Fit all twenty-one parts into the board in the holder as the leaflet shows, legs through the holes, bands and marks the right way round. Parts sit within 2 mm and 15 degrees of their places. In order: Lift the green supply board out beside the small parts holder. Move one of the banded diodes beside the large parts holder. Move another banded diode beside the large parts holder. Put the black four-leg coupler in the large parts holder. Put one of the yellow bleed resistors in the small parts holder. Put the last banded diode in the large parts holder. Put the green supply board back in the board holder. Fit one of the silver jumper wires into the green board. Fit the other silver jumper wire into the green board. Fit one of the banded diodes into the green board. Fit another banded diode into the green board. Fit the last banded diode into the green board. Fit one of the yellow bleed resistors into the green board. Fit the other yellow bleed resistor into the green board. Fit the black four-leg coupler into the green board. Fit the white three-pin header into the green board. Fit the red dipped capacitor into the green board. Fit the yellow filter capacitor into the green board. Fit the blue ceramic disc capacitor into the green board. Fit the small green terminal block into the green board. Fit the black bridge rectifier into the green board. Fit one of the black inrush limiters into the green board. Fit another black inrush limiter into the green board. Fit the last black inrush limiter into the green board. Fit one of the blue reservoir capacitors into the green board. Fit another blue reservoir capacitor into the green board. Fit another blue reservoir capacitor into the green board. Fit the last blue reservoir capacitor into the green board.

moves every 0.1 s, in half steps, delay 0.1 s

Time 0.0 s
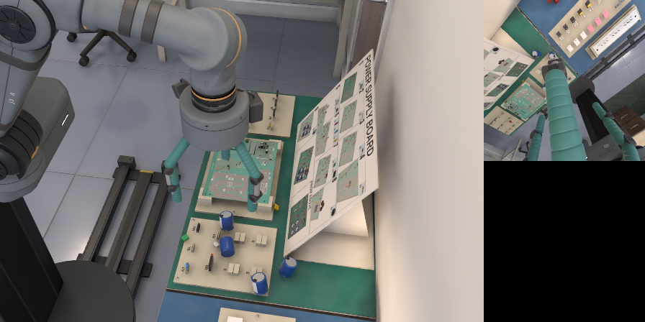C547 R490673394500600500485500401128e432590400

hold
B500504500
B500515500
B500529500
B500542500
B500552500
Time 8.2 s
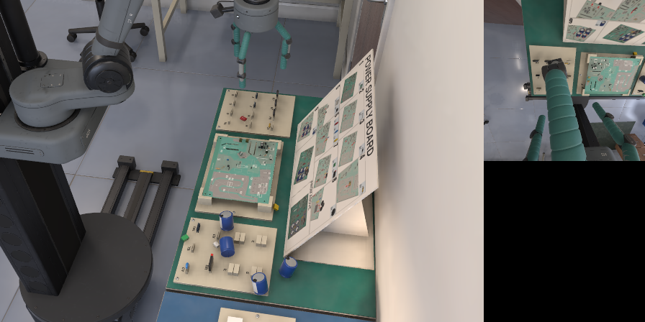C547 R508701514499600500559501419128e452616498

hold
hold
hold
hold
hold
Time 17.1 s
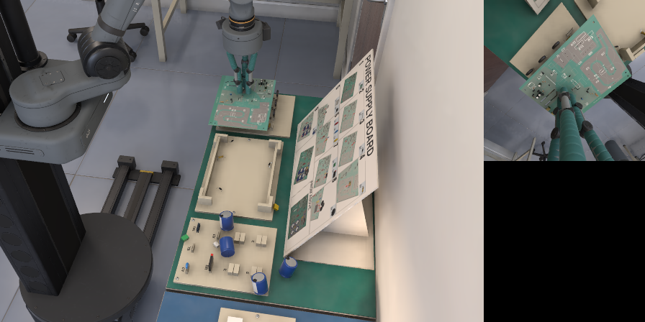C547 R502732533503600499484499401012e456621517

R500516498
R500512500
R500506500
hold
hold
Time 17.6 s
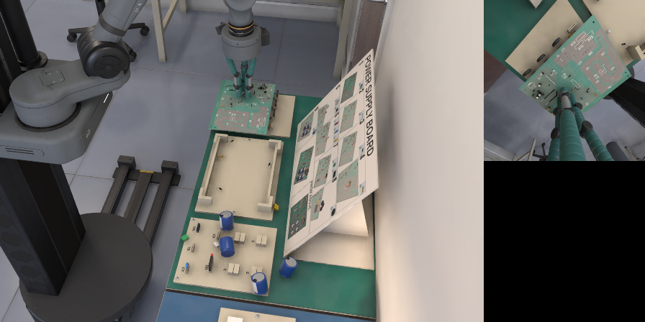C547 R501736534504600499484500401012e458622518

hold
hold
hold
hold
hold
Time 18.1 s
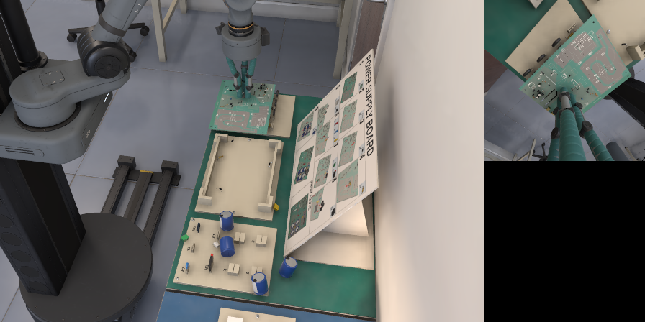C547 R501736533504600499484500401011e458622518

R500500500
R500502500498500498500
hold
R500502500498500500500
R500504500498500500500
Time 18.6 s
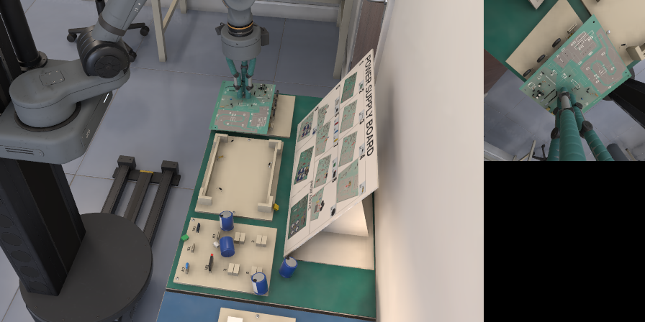C547 R501736534505600498484499401011e457622518

R500504500498500498500
R500500500500500500500
hold
hold
hold
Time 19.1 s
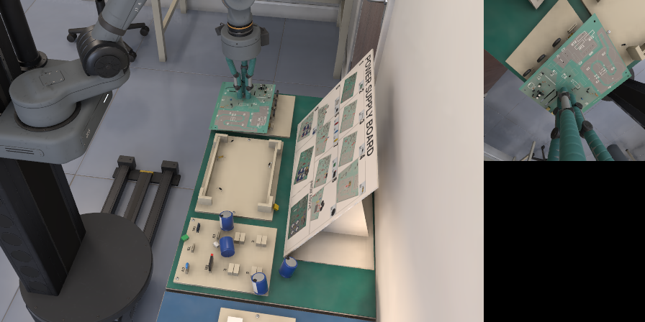C547 R502736534505600497484498401012e457622519

hold
hold
R500500500498500500510
R500500498498500500507
hold
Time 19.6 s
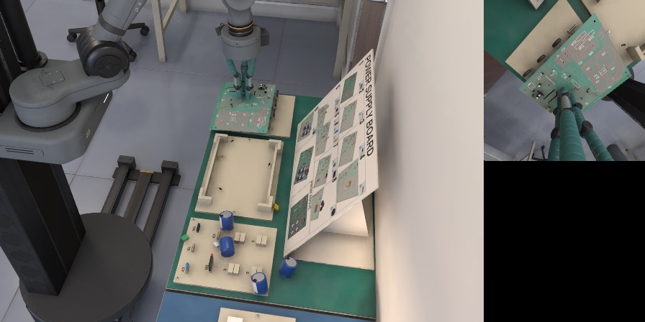C547 R502736533505600497484498401013e457622519

R500500500
hold
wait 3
R500498500
R500494500
R500492500
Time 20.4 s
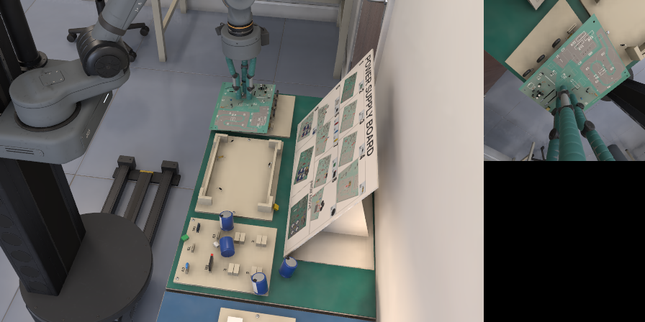C547 R501736533505600496484497401019e457622519

R500488500
R500480500
R500472500
R500462500500498500500
R500450498
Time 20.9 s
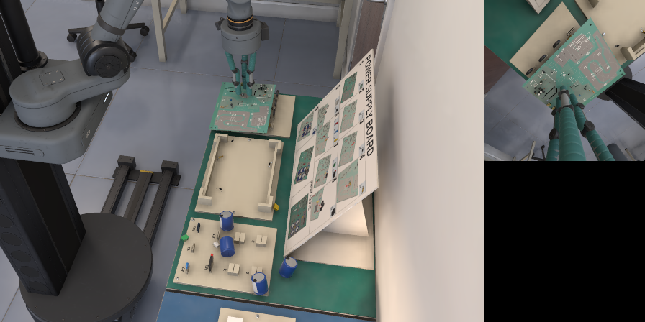C547 R501731533505600497484497401019e455621518

R499436496500496500500
R499424492
R502414482500492502500
R501416466500488502500
R503446437499484504500
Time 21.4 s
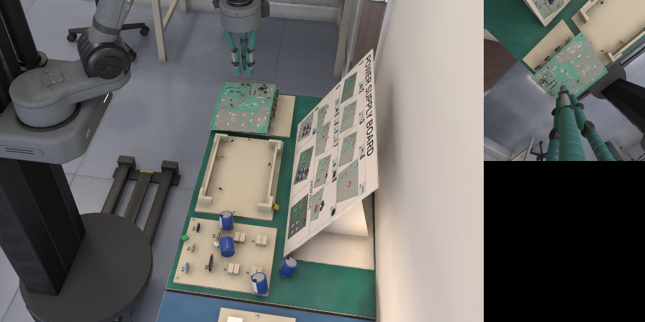C547 R502712531505600497489498401019e447616513

R506476412499478504500
R507494402501476504500
R506498400501478504500
R504498398498480502500
R504500398498478502500
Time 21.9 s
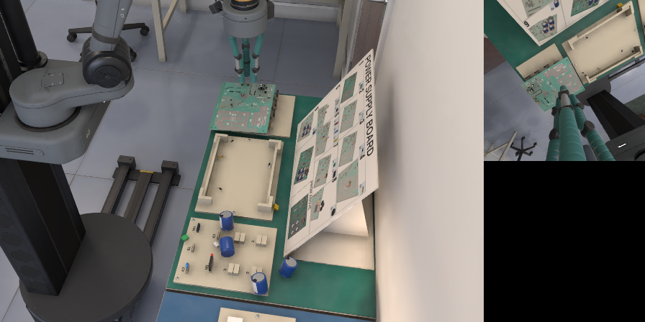C547 R504704509503600499508498400019e445613499

R505500402498478502500
R507500406498480502500
R506500414500482502500
R505500421500482502500
R504500427498482502500
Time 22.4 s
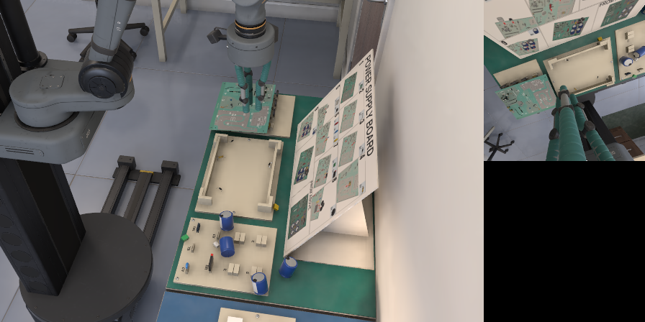C547 R506704483502600499528499404019e447614485

R503498437498484502500
R503500447500486502500
R504500455500486500500
R502504469500488500500
R500506484498492500500
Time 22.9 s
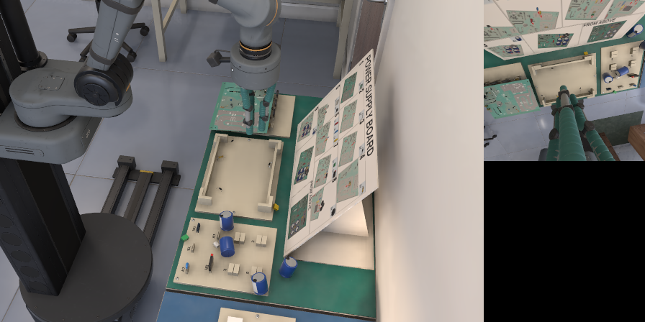C547 R507704466500600500542500409019e450615475

R499510494
R500512500
R500508500
R500504500
hold
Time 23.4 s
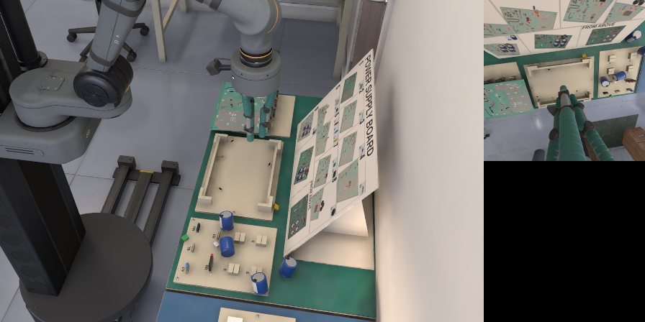C547 R507706464500600499545499411019e451615474

hold
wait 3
R500494500500498500500
R500488498500494500500
R495492497500488500500
R489498495500482502500
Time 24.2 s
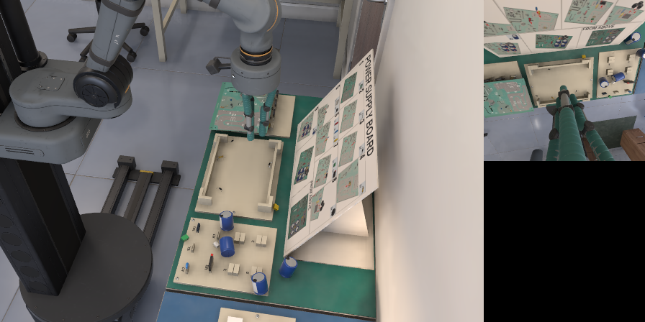C547 R507705464500600499548499412019e451615474

R485500494500476502500
R481500491500472500500
R476498489500468500500
R472498488500466500507
R472500488500466500500
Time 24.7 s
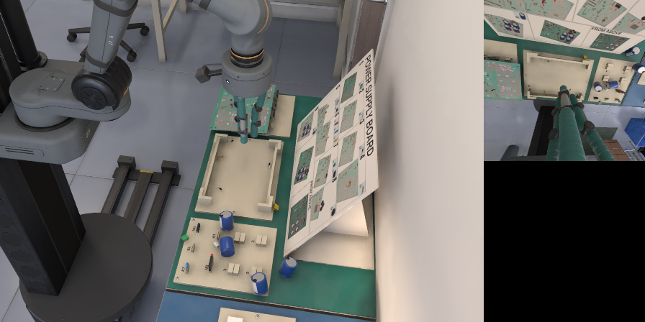C547 R502705461500600499569499428019e447614473

R472500486500466502500
R472500486500466502500
R472504486500466502500
R472516488500466502500
R474530487500466500500
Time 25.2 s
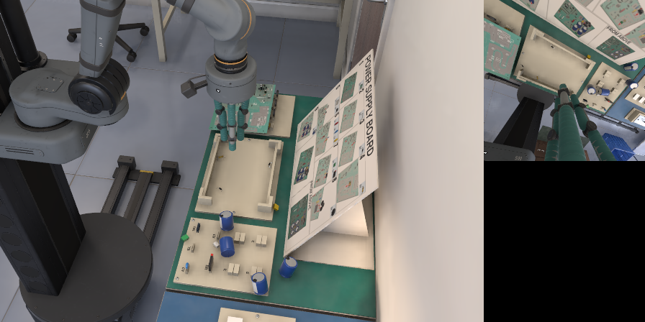C547 R494705457500600499589500455026e440612470

R476546489500470500500
R481560491500474502500
R487566494500478500500
R492564497500484500500
R494556497500490500500
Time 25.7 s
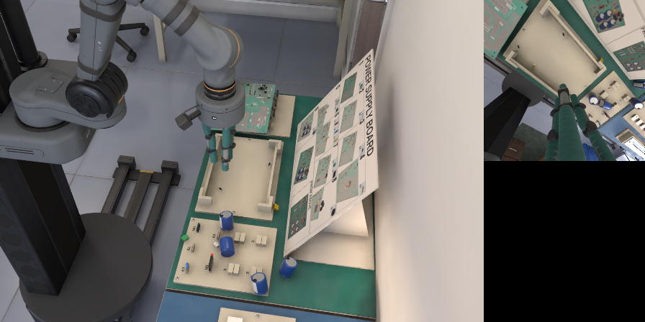C547 R489721454500600499598500479026e441612466

R498548498500492500500
R500540498
R500532500500498500500
R498522500
R500516500
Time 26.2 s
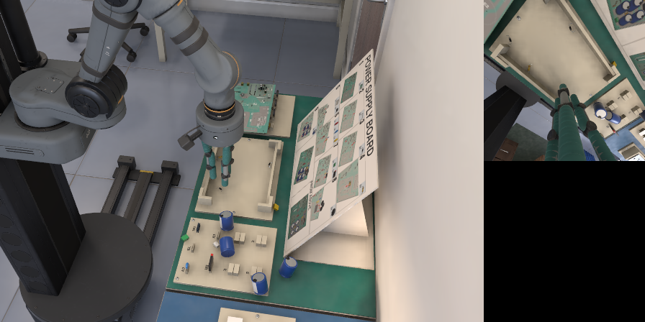C547 R488732454499600500599501484026e449615464

R500508500500500498500
hold
hold
hold
hold
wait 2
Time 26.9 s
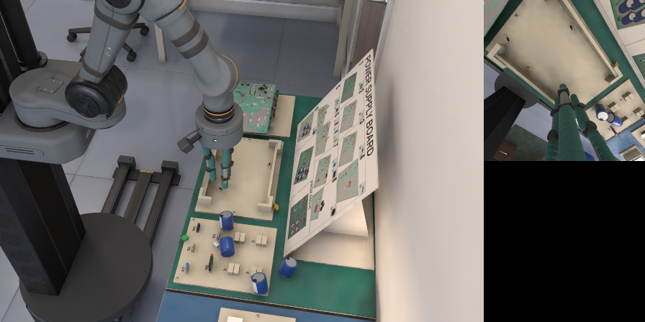C547 R488734454500600499599500484026e450616464

R500502500
R502508500502502502500
R502510500
R502512498
R500510498
R498510500
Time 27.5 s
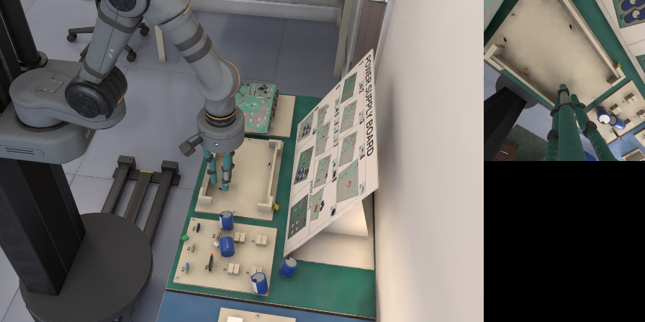C547 R489736454499600500599501484026e452617463

R500510500
R500510500
R500508500
R500508500
R500508500
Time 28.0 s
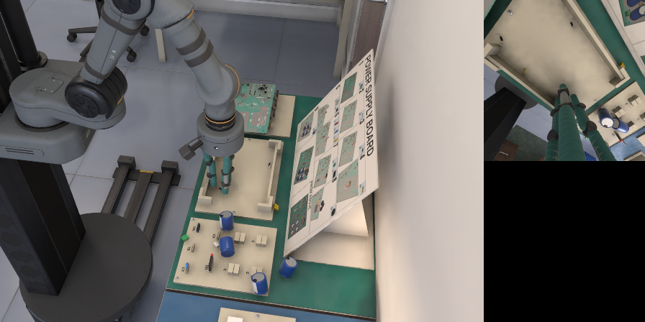C547 R488739454499600500599501483026e454618462

R500506500
R500504500
hold
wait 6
R500500502502500502500
R500500502504500501500
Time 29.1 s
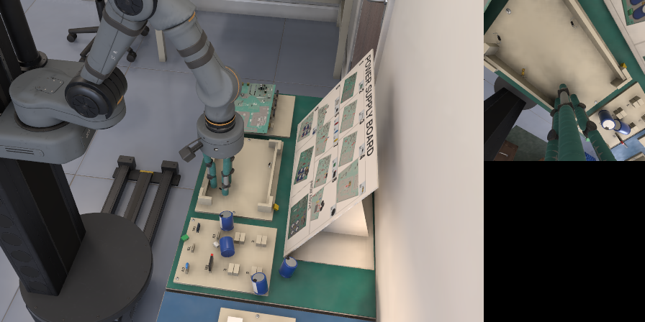C547 R488740454499600500599501484026e455618462

hold
hold
hold
R500502500500500500493
hold
hold
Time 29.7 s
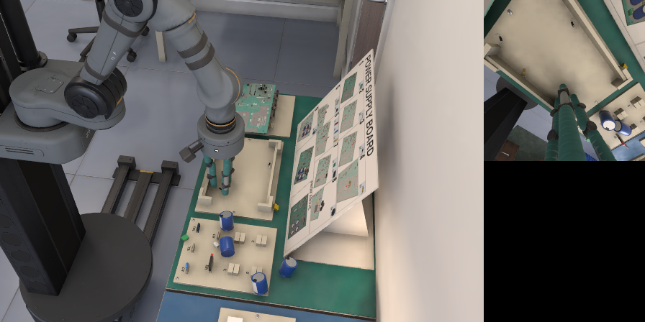C547 R488740454499600502599502483025e455618461

hold
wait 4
R500498500
hold
R500496500
R500494500
